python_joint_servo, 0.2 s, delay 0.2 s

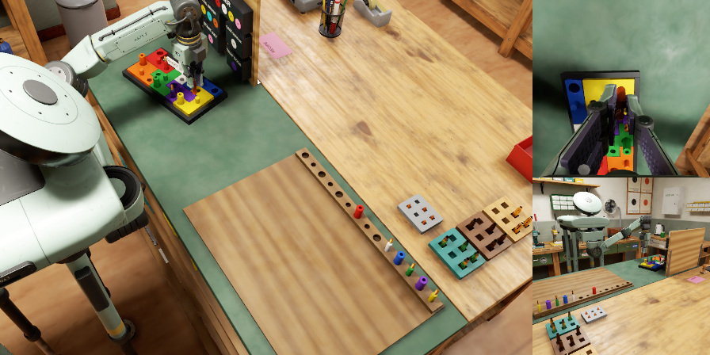R joints -92 111 65 96 -116 -111 62, 577 281 1053, 0 -1 -100, -97 -25 0, 10. Torso joints 593. Base. Camera 130 -726 2079, 35 48 -81, 84 -54 4
arm.servo_j([-1.603, 1.942, 1.131, 1.676, -2.023, -1.931, 1.078])
arm.gripper.move(0.010)
torso.move(0.593)
base.move(0.000, 0.000, 0.000)

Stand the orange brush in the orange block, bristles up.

arm.servo_j([-1.712, 1.942, 1.213, 1.463, -1.924, -1.944, 1.420])
arm.gripper.move(0.007)
torso.move(0.594)
